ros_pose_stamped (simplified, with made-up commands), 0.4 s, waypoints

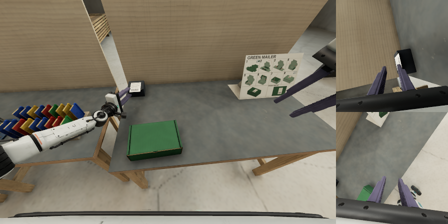R 366 -330 1137, 29 0 -96, -83 -51 -25, 39. L 713 253 904, 95 -25 -17, -16 4 -99, 35. Base. Head 0 48. Camera 149 0 1354, 66 0 -75, 0 -100 0
right_pose: {position: {x: 0.3655, y: -0.3297, z: 1.1372}, orientation: {x: -0.858, y: 0.492, z: -0.126, w: 0.071}}
right_gripper: {position: 0.0395}
left_pose: {position: {x: 0.7134, y: 0.2526, z: 0.9038}, orientation: {x: -0.468, y: 0.605, z: -0.509, w: 0.396}}
left_gripper: {position: 0.0347}
base: {forward: 0.0000, left: 0.0000, turn_left: 0.000}
head: {pan: 0.002, tilt: 0.846}

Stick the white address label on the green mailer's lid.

right_pose: {position: {x: 0.3652, y: -0.3298, z: 1.1374}, orientation: {x: -0.858, y: 0.492, z: -0.126, w: 0.072}}
left_pose: {position: {x: 0.7606, y: 0.2404, z: 0.8604}, orientation: {x: -0.468, y: 0.604, z: -0.508, w: 0.396}}
head: {pan: 0.000, tilt: 0.846}
